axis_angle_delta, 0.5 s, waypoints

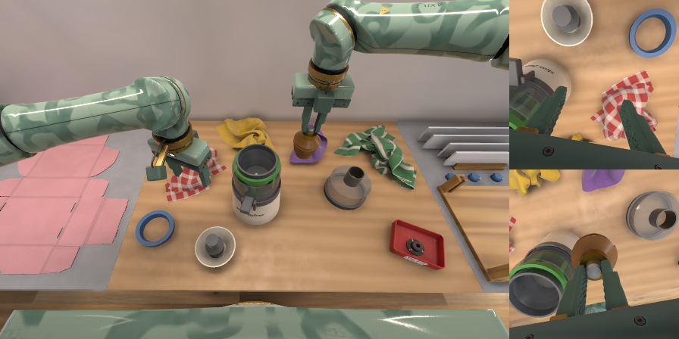R 501 -133 296, 1 0 -100, -4 -100 0, 19. L 407 147 227, 1 0 -100, 39 92 0, 66. Base. Head 0 54. Camera 115 0 662, 58 0 -81, 0 -100 0

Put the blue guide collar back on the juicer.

right position: -3.3 7.9 5.7; rotation: 0.00 0.04 1.00 7.6; gripper: 0.0
left position: -2.8 9.4 -8.6; rotation: 0.01 0.01 1.00 19.3; gripper: 4.8
base: 0.0 0.0 0.0
